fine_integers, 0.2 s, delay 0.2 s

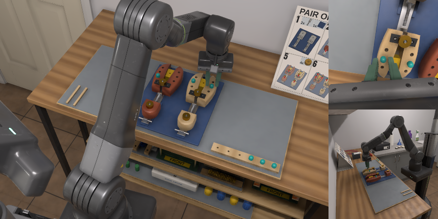R 583 -202 84, 0 0 -100, -18 98 0, 22. Base. Camera -282 -285 993, 60 18 -78, 28 -96 0
58274,-20197,8432,2807,-31264,3,2154,0,0,0

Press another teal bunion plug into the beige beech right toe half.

53013,-25813,10726,4465,-31068,-7,2824,-2,0,0
